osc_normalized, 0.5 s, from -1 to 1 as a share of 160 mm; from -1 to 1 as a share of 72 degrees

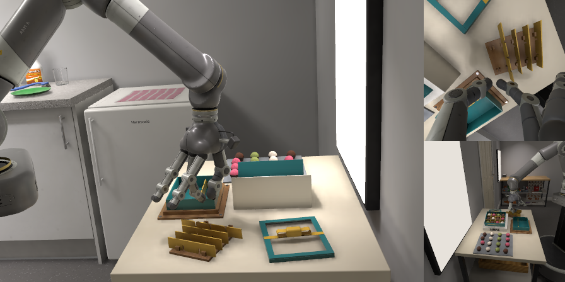R 536 -134 85, -9 -2 -100, -94 -32 9, 7, tips 0 -16 176, 30 124 158, 0 14 178, -30 124 158. Base. Camera 167 -1112 515, 36 89 -28, 91 -40 -9

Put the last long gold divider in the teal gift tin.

[-0.097, -0.325, -0.097, -0.001, -0.007, 0.248, 0.91, 0.000, 0.000, 0.000, 0.000, 0.000, 0.000, 0.000, 0.000, 0.000, 0.000, 0.000, 0.000, 0.000, 0.000, 0.000]
